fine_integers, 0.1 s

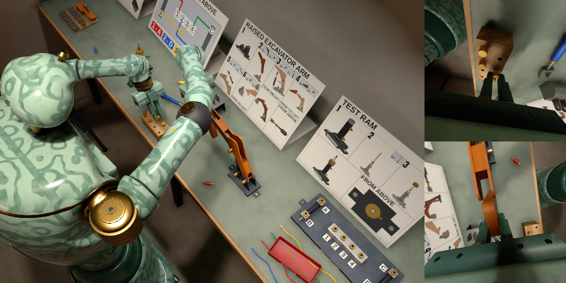R 536 -6 178, -3 -26 -96, -99 12 0, 17. L 449 149 69, -7 -50 -86, 99 -12 0, 12. Base. Camera -30 -628 1267, 38 39 -84, 71 -70 0
53569,-575,17794,19505,-21930,2658,1693,44922,14942,6888,20497,18140,-5623,1222,0,0,0

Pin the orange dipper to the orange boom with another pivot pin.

53632,-849,17841,19515,-21927,2527,0,44889,14885,10137,20487,18073,-5492,35,-9,-16,4
